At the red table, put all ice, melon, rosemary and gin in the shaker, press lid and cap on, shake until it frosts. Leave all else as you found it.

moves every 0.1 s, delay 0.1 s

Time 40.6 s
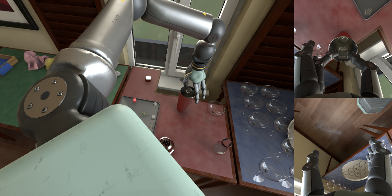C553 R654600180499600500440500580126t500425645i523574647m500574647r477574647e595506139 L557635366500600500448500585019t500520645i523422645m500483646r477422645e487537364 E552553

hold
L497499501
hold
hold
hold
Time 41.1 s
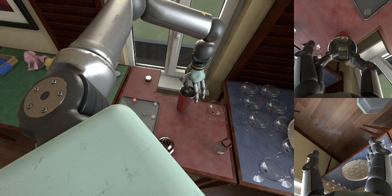C553 R654600180499600500440500580126t500425645i523574647m500574647r477574647e595506139 L556635366500600500448500585019t500520645i523422645m500483646r477422645e487537364 E552553

Lt500493498m500510497
L499498499t500498499m500503499
L499496499t500501500m500499500
L499495500
L499495500t500501500
L498495500t500501500m500499500
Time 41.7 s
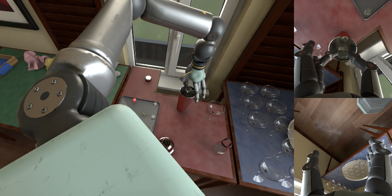C553 R654600180499600500440500580126t500425645i523574647m500574647r477574647e595506139 L557634366500600500448500585022t500521645i523422645m500481647r477422645e487537364 E552553

L498494500t500503500m500497500
L496493499500501500500t500507500i500489494m500493500r500489494
L484497494499504499500i500485491m500493500r500484490
L470504489497509498500i500481488r500483489
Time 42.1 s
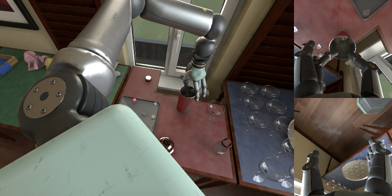C553 R654600180499600500440500580126t500425645i523574647m500574647r477574647e595506139 L555631365500600500449500586030t500525645i523418643m500477647r477418643e483536365 E552553

L457514485496513498500t500503500i500485490m500497500r500487491
L449524483495515498500i500490493r500491493e455512505
L449533482494517498500i500494495r500493495e456516503
L452538483493517498500r500495496e463520500
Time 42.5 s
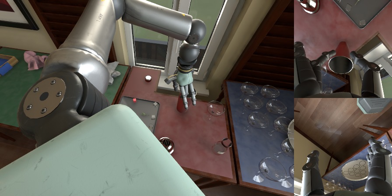C553 R654600180499600500440500580126t500425645i523574647m500574647r477574647e596506139 L537639359502600494467507594037t500528645i523400631m500473647r477402632e464541367 E552553

L456543484493517498500e469520499
L461543486494516498500i500497497
L466538487495514499500r500498498e482522499
L473530490496511500500e489518498
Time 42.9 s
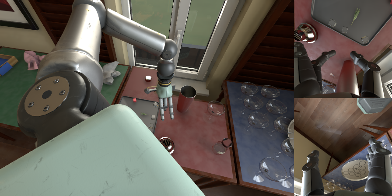C553 R655599180499600500440500580126t500425645i523574647m500574647r477574647e596505139 L519658353501599484491516598038t500528645i523401632m500473647r477400632e453550367 E552553

L480523493497508500500e495512499
L486516495498506500500
L492508497499503500500
hold
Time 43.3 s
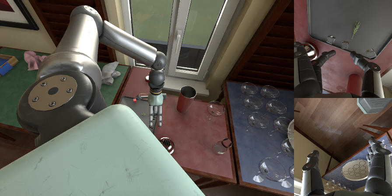C553 R655600180499600500440500580126t500425645i523574647m500574647r477574647e596506139 L512667350499598480502520598038t500528645i523400632m500473647r477399631e451554366 E552553

hold
hold
L500512499505502499500t500497500i500497497m500504500r500498498e503509500
L501525499509504499500t500495500m500505500e509515501
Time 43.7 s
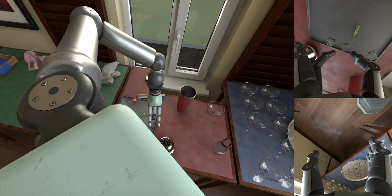C553 R655600180499600500440500580126t500425645i523574647m500574647r477574647e596506139 L511670350499598482504518598037t500528645i523400632m500474647r477399631e451555366 E552553

L500526498m500505500
L500520499t500495500m500505500
L499511500501500499500t500495500m500505500
Lt500495500m500505500
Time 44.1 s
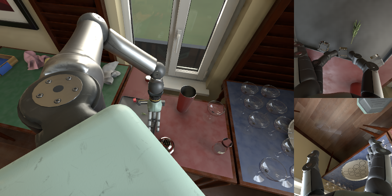C553 R655599180499600500440500580126t500425645i523574647m500574647r477574647e596505139 L512678350499599487507513599026t500523644i523401632m500479647r477400631e454559367 E552553

Lt500496501m500505500
Lt500496501m500505500
L499500499t500499500m500503499
L500498499t500497498i500498498m500507497r500499499
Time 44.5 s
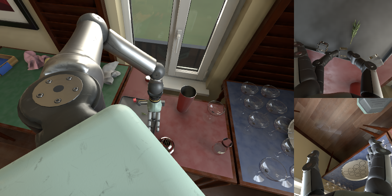C553 R655599180499600500440500580126t500425645i523574647m500574647r477574647e596505139 L512677350500599489507511599020t500520645i523401632m500482647r477400631e454559367 E552553

L502488500t500493497i500502501m500512495r500503502
L506474502t500492497i500505504m500512495r500506505
L515459505t500491497i500506504m500512496r500507505
L525450509501500500500i500504503r500505504
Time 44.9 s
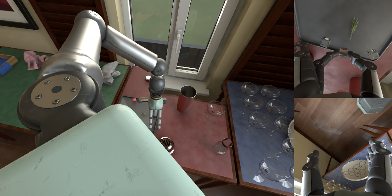C553 R655599180499600500440500580126t500425645i523574647m500574647r477574647e596505139 L515667351500599488507512599018t500520645i523408638m500484646r477406637e453555367 E552553

Re502500502 L532446511503500500500i500502502r500504503e519477503
L534450512504500501500r500505503e528474503
L538451514504500501500i500500499r500503502e531473503
L539454515504500500500
